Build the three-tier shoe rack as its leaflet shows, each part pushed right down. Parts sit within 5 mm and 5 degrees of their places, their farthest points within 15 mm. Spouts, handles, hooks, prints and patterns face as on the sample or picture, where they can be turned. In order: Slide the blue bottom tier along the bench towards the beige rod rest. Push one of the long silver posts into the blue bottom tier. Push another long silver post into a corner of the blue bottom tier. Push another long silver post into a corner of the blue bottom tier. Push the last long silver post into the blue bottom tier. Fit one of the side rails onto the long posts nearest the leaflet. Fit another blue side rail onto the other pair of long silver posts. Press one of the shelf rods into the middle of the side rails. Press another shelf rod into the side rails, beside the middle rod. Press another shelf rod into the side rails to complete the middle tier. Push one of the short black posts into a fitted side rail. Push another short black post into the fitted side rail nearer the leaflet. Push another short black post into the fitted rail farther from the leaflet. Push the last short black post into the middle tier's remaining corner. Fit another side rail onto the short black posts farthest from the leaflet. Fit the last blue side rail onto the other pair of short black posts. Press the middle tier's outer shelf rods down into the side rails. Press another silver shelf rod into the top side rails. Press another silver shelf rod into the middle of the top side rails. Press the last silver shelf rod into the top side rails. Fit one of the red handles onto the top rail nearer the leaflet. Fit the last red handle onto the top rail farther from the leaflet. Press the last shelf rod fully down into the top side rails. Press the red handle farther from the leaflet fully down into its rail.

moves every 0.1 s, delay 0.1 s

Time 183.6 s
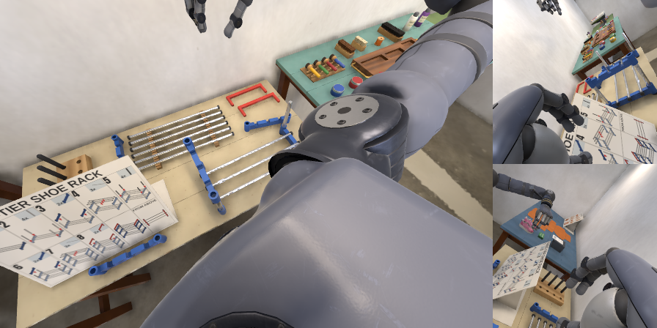C564 R490540336461590483418457462036t515521624i524572626m506572625r490540566l479539560e597533331 L377585248530590530435543437032t515477624i523430625m506430626r490460566l479461559e391578164 E450563

B500500415
B500500415
B500500416
B500500417
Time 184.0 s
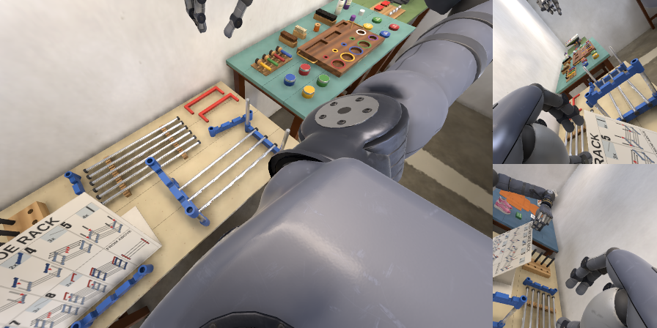C564 R490540336461590483418457462036t515521624i524572626m506572625r490540566l479539560e597533331 L377585248530591530435543437032t515477624i523430625m506430626r490460566l479461559e391578164 E450563

B500500420
B500500422
B500500425
B500500427
